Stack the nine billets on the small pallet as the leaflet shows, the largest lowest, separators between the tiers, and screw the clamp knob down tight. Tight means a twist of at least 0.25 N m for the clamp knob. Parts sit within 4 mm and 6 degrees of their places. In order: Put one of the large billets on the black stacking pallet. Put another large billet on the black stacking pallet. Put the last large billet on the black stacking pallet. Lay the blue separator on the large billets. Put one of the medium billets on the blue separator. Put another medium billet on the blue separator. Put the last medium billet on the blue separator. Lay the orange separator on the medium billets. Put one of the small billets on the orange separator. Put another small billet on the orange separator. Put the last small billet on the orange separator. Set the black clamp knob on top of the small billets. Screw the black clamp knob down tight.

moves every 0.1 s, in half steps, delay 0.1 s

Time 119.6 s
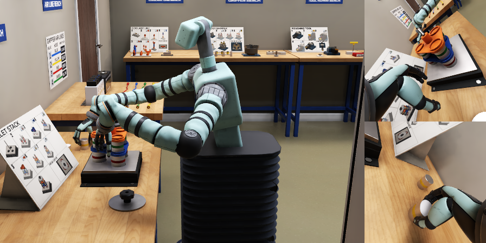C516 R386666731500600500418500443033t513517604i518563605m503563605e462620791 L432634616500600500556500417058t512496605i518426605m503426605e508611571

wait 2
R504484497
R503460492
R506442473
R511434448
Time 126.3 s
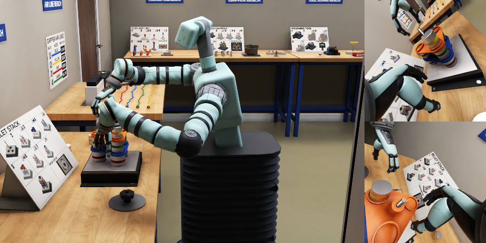C516 R420616674504600494414500449052t513507604i517572605m503572605e449592761 L432634616500600500556500417058t512496605i518426605m503426605e508611571

R435540568489514495500
R433540566487514494500
R428540565483518492500
R428540563481522493500
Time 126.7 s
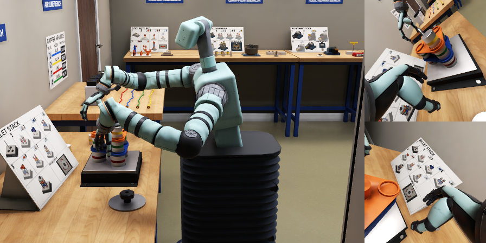C516 R407624687507599484409500458053t513506604i517572605m503572605e450600770 L432634616500600500556500417058t512496605i518426605m503426605e508611571

R428540559477526493500
R425540557473528494500
R425542555473528494500
R427542553471530496500
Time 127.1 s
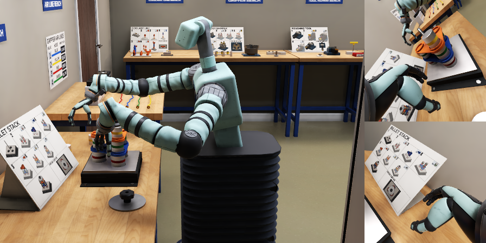C516 R387635701509592463402501479053t513506604i517572605m503572605e454611778 L432634616500600500556500417058t512496605i518426605m503426605e508611571

R430540548473528498500
R437538543476524499500
R450538533480520501500
R463536523486516502500
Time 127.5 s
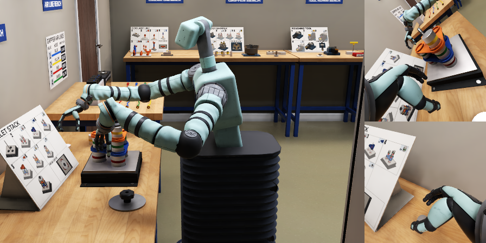C516 R373644709502584445400501497053t513506604i517572605m503572605e456617777 L432634616500600500556500417058t512496605i518426605m503426605e508611571

R481532511492508501500
R496524503
R502514500
hold
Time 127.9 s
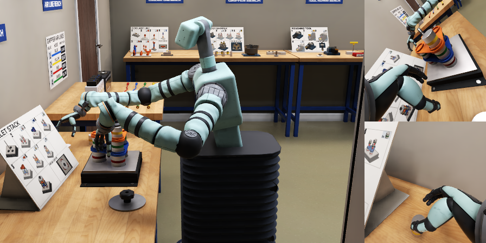C516 R370650711500582442400500500053t513506604i517572605m503572605e456620776 L432634616500600500556500417058t512496605i518426605m503426605e508611571

hold
hold
R504518501500502502500t500503500i500498500m500499500
R506542501t500508500i500495500m500498500
R504550499t500503500i500498500m500499500
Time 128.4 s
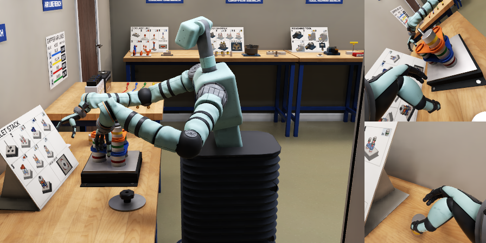C516 R370654711499582443400500501051t513508604i517571605m503571605e457622775 L432634616500600500556500417058t512496605i518426605m503426605e508611571

R504548499t500499500
R502538502t500497500
R502528502
R504514501
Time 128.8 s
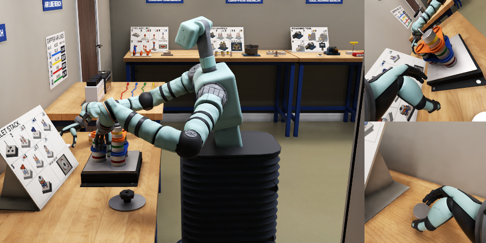C516 R370664710499582443400500501048t512509604i517569605m503570605e459626772 L432634616500600500556500417058t512496605i518426605m503426605e508611571

hold
hold
hold
Rt500506500i500494500m500495500
Rt500512500i500489500m500489500
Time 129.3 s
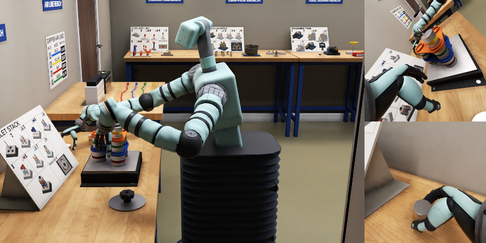C516 R370666710499582443400500501049t512509604i517569605m503570605e459626772 L432634616500600500556500417058t512496605i518426605m503426605e508611571

Rt500512500i500488500m500488500
Rt500501500i500499500m501500500
Rt501505499i500498499m500502499
Rt501512498i500495499m500500499
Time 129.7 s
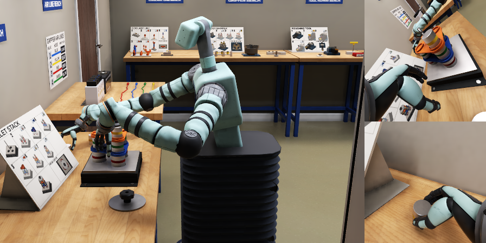C516 R370666710499582443400499501037t512514605i518563606m503564605e459626772 L432634616500600500556500417058t512496605i518426605m503426605e508611571

Rt501514497i500492498m500497499
hold
Rt501514497i500488498m500494499
hold
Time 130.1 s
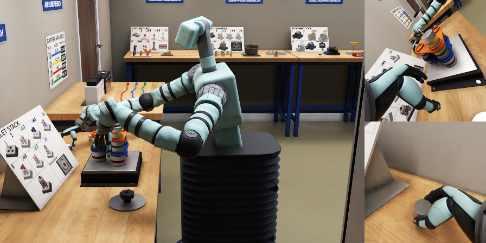C516 R370666710499582443400500501034t513517604i518563605m503564605e459626772 L432634616500600500556500417058t512496605i518426605m503426605e508611571

hold
Ri499489498
R504482499500498500500
R508460497500496500500
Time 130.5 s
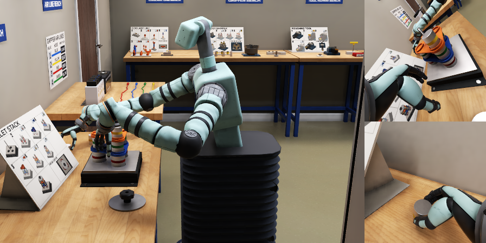C516 R370666710499582443400500501034t512516604i518562605m503563605e459626772 L432634616500600500556500417058t512496605i518426605m503426605e508611571

R522444483500490500500
R541438460500482500500
R551436446500476500500
R554436440500472500500
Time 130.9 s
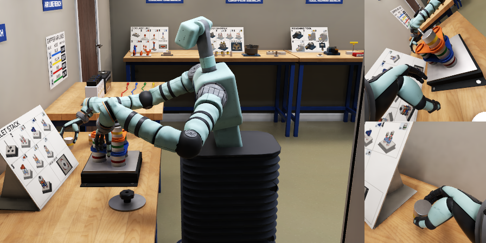C516 R376654704505582443400499491034t512516604i518562605m503563605e458624775 L432634616500600500556500417058t512496605i518426605m503426605e508611571

R554436438498470498500
R552432440498468498500
R546426443500466500500
R543422445500464500500
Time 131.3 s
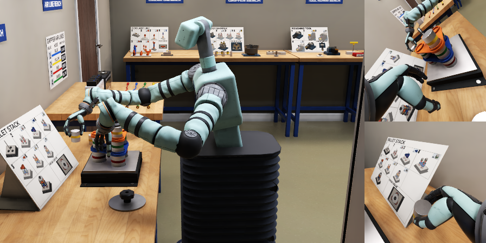C516 R387640690517582446405499469034t512516604i518562605m503563605e456620773 L432634616500600500556500417058t512496605i518426605m503426605e508611571

R541418448500466498500
R541416450498470498500
R547420449498472500500
R555430446500474500500
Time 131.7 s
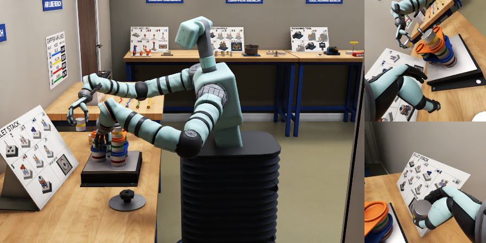C516 R397623679530582451415500447034t512516604i518562605m503563605e452611766 L431634616500600500556500417058t512496605i518426605m503426605e508611571

R561448445500478500500
R565470446500482500500
R560490455498486500500
R551506464498488498500
